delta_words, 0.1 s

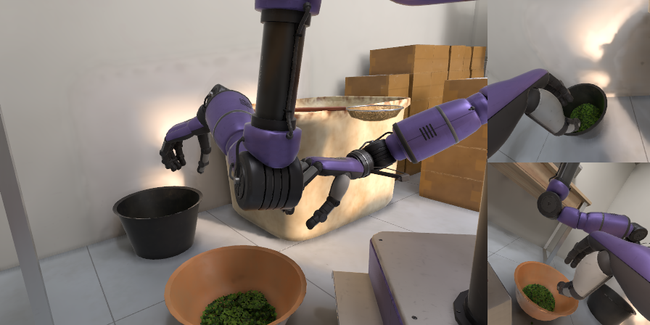R 145 384 849, -59 75 -29, -72 -65 -23, 66, tips 26 36 217, 37 128 219, 7 128 219, -22 129 213, -48 133 191. L -225 308 1192, -11 96 27, 89 22 -40, 62, tips 27 -38 218, 37 -126 219, 7 -126 219, -22 -127 213, -49 -131 191. Camera 683, -1 25 97, 100 6 0

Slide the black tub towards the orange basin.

R down 20 tipaway 0 open 1t500500500i500500500m500500500r500500500l500500500 L left 1 down 20 tipaway 0 close 1t500500500i500500501m500501500l500500500
